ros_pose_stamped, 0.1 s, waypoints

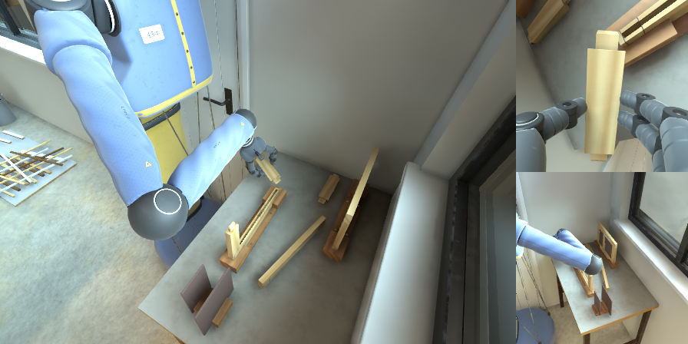R 449 154 103, 25 39 -88, -36 -81 -46, 39, tips 0 -31 176, 15 31 178, -15 31 178. Base. Camera 922 -527 929, -42 55 -72, 79 62 2
pose: {position: {x: 0.4490, y: 0.1535, z: 0.1031}, orientation: {x: -0.947, y: 0.210, z: -0.083, w: 0.227}}
gripper: {position: 0.0391}
thumb: {thumb_x: 0.0000, thumb_y: -0.0306, thumb_z: 0.1760}
index: {index_x: 0.0152, index_y: 0.0311, index_z: 0.1778}
middle: {middle_x: -0.0152, middle_y: 0.0309, middle_z: 0.1780}
base: {forward: 0.0000, left: 0.0000, turn_left: 0.000}

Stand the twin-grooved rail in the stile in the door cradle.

pose: {position: {x: 0.4606, y: 0.1308, z: 0.1331}, orientation: {x: -0.735, y: 0.579, z: 0.003, w: 0.353}}
gripper: {position: 0.0241}
thumb: {thumb_x: 0.0000, thumb_y: -0.0098, thumb_z: 0.1690}
index: {index_x: 0.0152, index_y: 0.0152, index_z: 0.1737}
middle: {middle_x: -0.0152, middle_y: 0.0129, middle_z: 0.1730}
base: {forward: -0.0004, left: -0.0001, turn_left: 0.000}
